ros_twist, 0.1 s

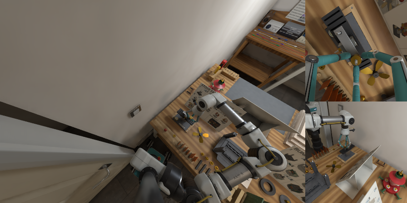R 513 -93 165, 0 0 -100, 26 -97 0, 29, tips 0 -21 199, 18 10 200, -18 11 199. Base. Camera 85 28 1024, 39 26 -88, 54 -84 0

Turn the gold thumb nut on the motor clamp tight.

twist: {linear: {x: 0.000, y: 0.000, z: 0.000}, angular: {x: 0.00, y: 0.02, z: 2.18}}
gripper: {position: 0.029}
thumb: {thumb_x: 0.000, thumb_y: 0.000, thumb_z: 0.000}
index: {index_x: 0.000, index_y: 0.000, index_z: 0.000}
middle: {middle_x: 0.000, middle_y: 0.000, middle_z: 0.000}
cmd_vel: {linear: {x: 0.000, y: 0.000}, angular: {z: 0.00}}
